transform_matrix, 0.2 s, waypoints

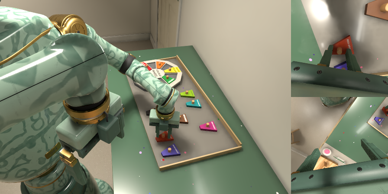R 411 -28 378, 0 0 -100, 0 100 0, 110. L 386 321 37, 0 0 -100, 92 39 0, 34. Base. Camera 616 -193 749, -39 63 -67, 86 51 -1
right matrix: -1.000 -0.001 0.004 0.411 -0.001 1.000 0.001 -0.028 -0.004 0.001 -1.000 0.378; gripper: 0.110
left matrix: -0.386 0.922 -0.003 0.386 0.922 0.386 0.004 0.321 0.004 -0.001 -1.000 0.037; gripper: 0.034
base: 0.000 0.000 0.000

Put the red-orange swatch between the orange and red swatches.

right matrix: -1.000 -0.001 0.006 0.411 -0.001 1.000 0.003 -0.028 -0.006 0.003 -1.000 0.378
left matrix: -0.386 0.922 -0.001 0.386 0.922 0.386 0.004 0.322 0.005 0.000 -1.000 0.034
